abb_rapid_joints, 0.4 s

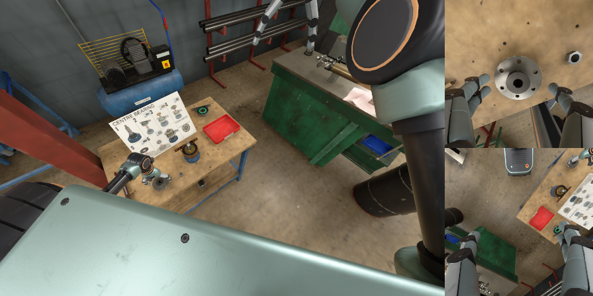R joints 112 -19 5 8 -116 -69, 622 -28 674, 0 0 -100, 0 100 0, 126, tips 0 -75 146, 12 74 147, -12 74 147. L joints -18 36 93 35 -75 112, 321 435 59, 0 0 -100, 35 -94 0, 98, tips 0 59 146, 12 -55 146, -12 -56 147. Torso joints 929. Base. Camera 122 19 857, 53 13 -84, 24 -97 0
T_ROB_R: MoveAbsJ [112.2,-19.0,4.8,7.8,-115.7,-68.9], vmax, fine, tool0;
T_ROB_R: g_MoveTo 126.1;
T_ROB_R: Set_thumb [0.0,-74.9,145.6];
T_ROB_R: Set_index [11.5,73.6,146.7];
T_ROB_R: Set_middle [-11.5,73.6,146.7];
T_ROB_L: MoveAbsJ [-17.6,35.8,92.9,35.2,-74.5,112.2], vmax, fine, tool0;
T_ROB_L: g_MoveTo 97.6;
T_ROB_L: Set_thumb [0.0,59.0,145.8];
T_ROB_L: Set_index [11.5,-55.4,146.5];
T_ROB_L: Set_middle [-11.5,-56.0,146.9];
Set_torso [928.6];
Set_base [0.0,0.0,0.0];

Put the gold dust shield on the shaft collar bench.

T_ROB_R: MoveAbsJ [111.7,-18.9,5.7,7.6,-116.1,-68.9], vmax, fine, tool0;
T_ROB_L: MoveAbsJ [-12.5,36.5,99.0,35.6,-84.8,122.7], vmax, fine, tool0;
T_ROB_L: g_MoveTo 70.8;
T_ROB_L: Set_thumb [0.0,48.5,145.6];
T_ROB_L: Set_index [11.5,-38.0,138.9];
T_ROB_L: Set_middle [-11.5,-37.8,138.5];
Set_base [-0.1,0.2,0.0];
